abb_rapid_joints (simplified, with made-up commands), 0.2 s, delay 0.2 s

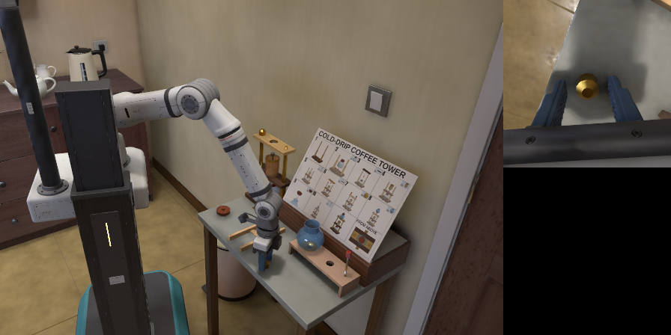R joints 129 65 83 0 31 1, -317 -472 19, 0 0 -100, 76 -65 0, 45. Torso joints 537. Base. Camera -1246 -141 929, 83 -25 -49, -27 -96 3
MoveAbsJ [128.7,65.4,83.2,0.3,31.5,1.4], v10, fine, tool0;
g_MoveTo 45.1;
Set_torso [536.6];
Set_base [0.0,0.0,0.0];

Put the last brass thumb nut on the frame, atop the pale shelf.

MoveAbsJ [128.7,65.7,83.1,0.3,31.2,1.4], v10, fine, tool0;
